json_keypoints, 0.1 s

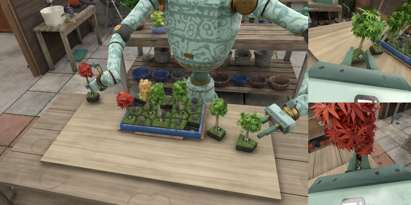R 567 -348 112, 4 -88 -47, -100 -8 6, 12. L 458 468 99, 76 -57 -33, -58 -81 6, 34. Base. Camera 1193 585 794, -61 -50 -62, -58 81 -9
{"right": {"points": [562.7, -242.0, 168.0, 583.0, -346.7, 110.9, 551.5, -349.1, 112.8]}, "left": {"points": [367.5, 536.0, 139.0, 442.4, 446.3, 100.8, 473.8, 490.1, 97.8]}, "base": [0.0, 0.0, 0.000]}

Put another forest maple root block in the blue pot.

{"right": {"points": [553.8, -241.0, 190.3, 583.2, -343.7, 133.7, 554.9, -348.7, 135.5]}, "left": {"points": [367.2, 535.9, 139.2, 442.1, 446.1, 101.0, 473.6, 490.0, 98.0]}}
